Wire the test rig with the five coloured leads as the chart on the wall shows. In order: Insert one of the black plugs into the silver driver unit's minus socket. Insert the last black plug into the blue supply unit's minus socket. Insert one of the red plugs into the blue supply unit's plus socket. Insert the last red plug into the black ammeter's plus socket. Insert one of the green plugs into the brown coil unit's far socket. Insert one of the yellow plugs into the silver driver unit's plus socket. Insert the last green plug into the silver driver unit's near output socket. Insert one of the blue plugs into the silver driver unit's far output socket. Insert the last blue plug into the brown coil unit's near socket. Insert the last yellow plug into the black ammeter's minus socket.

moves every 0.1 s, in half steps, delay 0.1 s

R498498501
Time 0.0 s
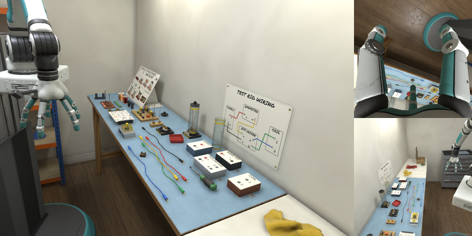C521 R402587445500600500498500600158t500410647i585472647m553573647r447573647l415472647e355458506

Ri502499499l498499499
Ri510497495l490497495
Ri519494489l481494489
Ri518494489l482494489
Ri516495489l484495489
Ri512496490l488496490
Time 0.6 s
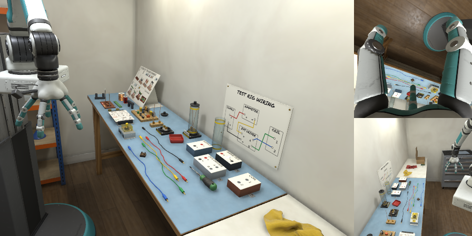C521 R402587445500600500498500600158t500410647i600467639m553573647r447573647l400467639e355458506

hold
Ri505499496l495499496
hold
R503500500t500504500i501500500m498497500r502497500l499500500
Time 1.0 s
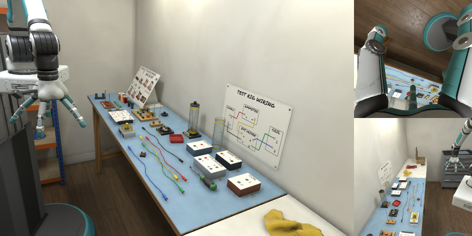C521 R402587445500600500498500600158t500410647i612464629m553573647r447573647l388464629e355458506

R508500501t500507500m496494500r504494500
R508500501t500510500m494492500r506492500
Rt500511500m494491500r506491500
Rt500509500m494491500r506491500
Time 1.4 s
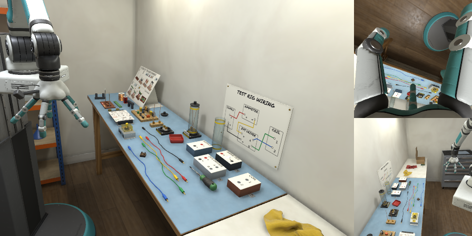C521 R403587445500600500498500600150t500417647i613464629m549567647r451567647l387464629e356458505

Rt500507500m494491500r506491500
Rt500505500m493491500r507491500
Rt500505500m493491500r507491500
R498498501t500506500m493491500r507491500
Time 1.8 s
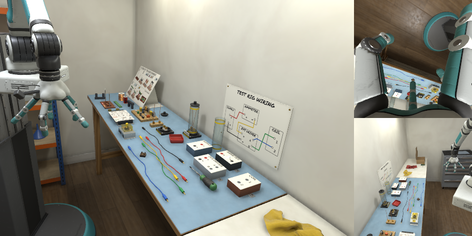C521 R404587445500600500498500600125t500427647i613464629m541556647r459556647l387464629e356458505

R497496503t500507500m493491500r507491500
Rt500508500m493491500r507491500
Rt500508500m493491500r507491500
Rt500509500m493490500r507490500
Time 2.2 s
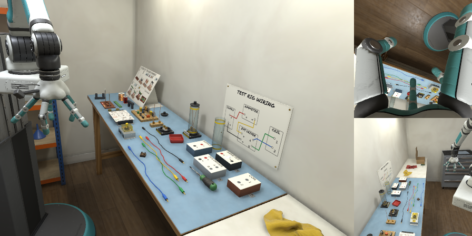C521 R403587445500600500498500600102t500435647i613464629m533546647r467546647l387464629e355458505

Rt500509500m493490497r507490497
Rt500509500m493490493r507490493
Rt500509500m493490489r507490489
Rt500510499m494491488r506491488
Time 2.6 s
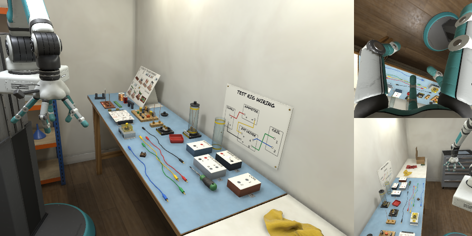C521 R403587445500600500498500600076t500446647i613464629m525534644r475534644l387464629e355458505

Rt500511495m498497494r502497494 B500499501
Rt500511492m498497496r502497496 B502495503
Rt500511489m498498498r502498498 B506488507
Rt500510490 B509480511
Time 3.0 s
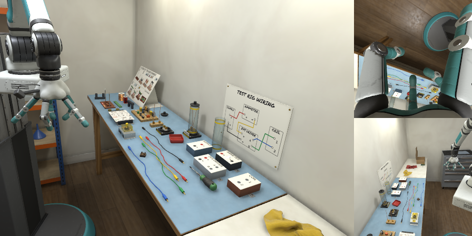C521 R404587445500600500498500600055t500459643i613464629m519527634r481527634l387464629e356458505

Rt500504494 B512472515
Rt500502497 B515466519
Rt500501499 B519461523
Rt500501501m499499500r501499500 B521456526
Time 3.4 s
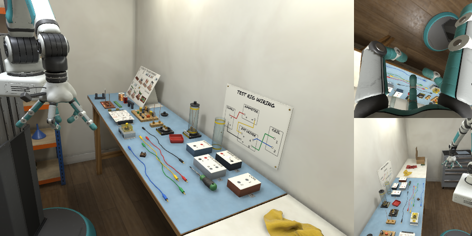C521 R413587437500600500493500600046t500467633i613464629m518525632r482525632l387464629e362458495

R502500499t500505499i498500502m496495497r504495497l502500502 B523451529
Rt500501499i500499500m500500501r500500501l500499500 B525446531
Rt500502498i499500500m499498499r501498499l501500500 B527443533
Rt500499500i501500499m502502502r498502502l499500499 B529440535
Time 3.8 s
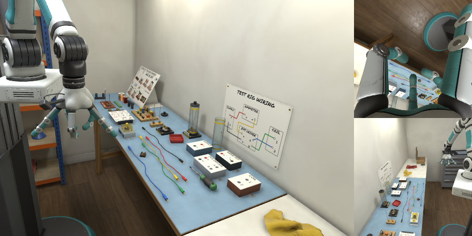C521 R432587425500600500485500599039t500471633i612463630m515522631r485522631l388463630e376458478

B530439536
Ri504499496l496499496 B530438536
Ri503499497m501501500r499501500l497499497 B529437537
Ri503499497l497499497 B529438537
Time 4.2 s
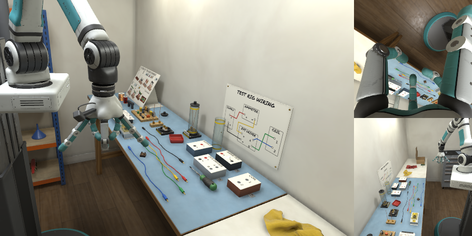C521 R458587411500600500474500596043t500470632i611464631m517523633r483523633l389464631e396458458

B529439535
B528442534
B526445533
B524449530
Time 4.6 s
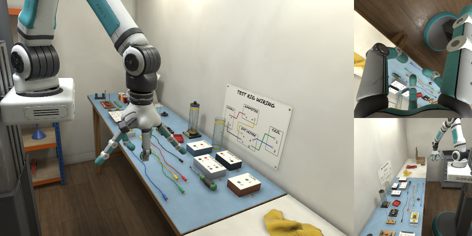C521 R484587400500600500463500593044t500470633i611464631m518524632r482524632l389464631e418458441

B522453527
B520458524
B517463521
B514470518
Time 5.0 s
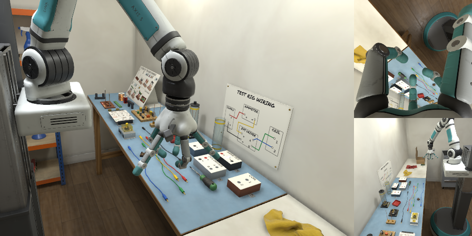C521 R506587394500600500455500589044t500470633i612464630m518524632r482524632l388464630e436458429

B510477514
B507484510
B504490505
hold
